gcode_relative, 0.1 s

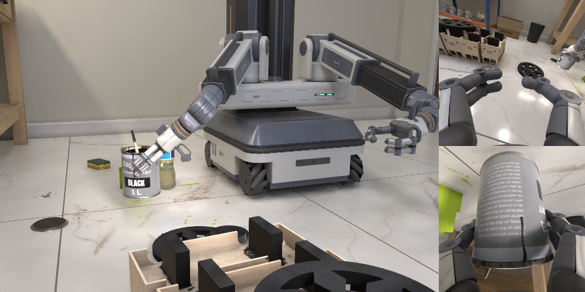R 311 -601 168, -34 -66 -67, 89 -46 0, 101, tips 0 -61 146, 12 57 147, -12 57 147. L 689 -80 266, 16 -96 -24, -97 -20 15, 29, tips 0 24 129, 12 -22 131, -12 -23 131. Camera 1467 -764 454, -93 32 -20, 33 94 0

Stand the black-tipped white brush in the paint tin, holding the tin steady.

T1 G91 G1 X-16.6 Y-12.3 Z-0.8 A-0.3 B0.1 C-3.6 S86.1
T2 G91 G1 X0.0 Y0.0 Z0.0 A0.0 B0.0 C0.0 S29.1
